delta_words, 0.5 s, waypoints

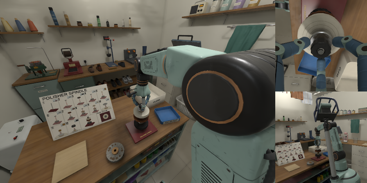R 25 380 435, 0 100 0, -15 0 99, 44, tips 0 -30 147, 27 15 146, -26 15 146. Base. Camera 613, 0 54 84, 100 0 0

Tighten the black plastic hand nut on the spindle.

R right 1 ccw 59 close 1t500500500i500499500m499498500 B500500500
